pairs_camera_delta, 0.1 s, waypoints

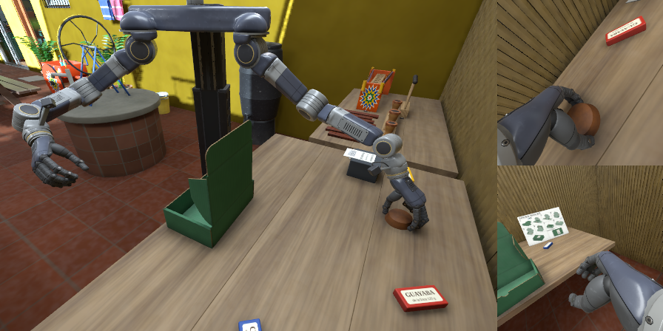R -486 17 677, 75 57 35, 7 45 -89, 42, tips 15 19 124, 21 75 125, 4 75 125, -12 76 122, -28 78 109. L 478 168 755, -1 85 53, -58 -44 68, 67, tips 15 -5 125, 24 -86 125, 7 -88 125, -10 -41 57, -22 -42 51. Base. Camera 1334, 1 -85 -53

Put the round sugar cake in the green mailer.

R: position x=+0 y=+0 z=+0 rotation rx=-0.1 ry=+0.4 rz=-0.5 grip=-1 thumb thumb_x=+0 thumb_y=+0 thumb_z=+0 index index_x=+0 index_y=+1 index_z=+0 middle middle_x=+0 middle_y=+0 middle_z=+0 ring ring_x=+0 ring_y=+0 ring_z=+0 little little_x=+0 little_y=+0 little_z=+1 | L: position x=+1 y=-35 z=-23 rotation rx=-0.2 ry=+0.3 rz=+0.2 grip=-16 thumb thumb_x=+0 thumb_y=-10 thumb_z=+0 index index_x=+0 index_y=+6 index_z=+0 middle middle_x=+0 middle_y=+7 middle_z=-1 ring ring_x=+0 ring_y=-1 ring_z=-1 little little_x=+1 little_y=+1 little_z=+0 | base forward=+0 left=+0 turn_left=-0.1
